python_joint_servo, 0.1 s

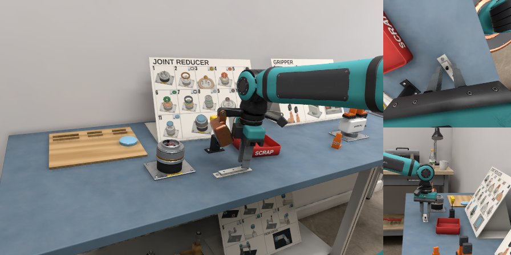R joints 7 -25 129 0 76 -74, 389 -42 882, 0 0 -100, -92 40 0, 24. Camera -116 491 1258, 77 -52 -37, -53 -84 8
arm.servo_j([0.128, -0.438, 2.259, 0.002, 1.324, -1.293])
arm.gripper.move(0.024)

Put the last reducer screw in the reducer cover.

arm.servo_j([0.127, -0.438, 2.265, 0.002, 1.316, -1.292])
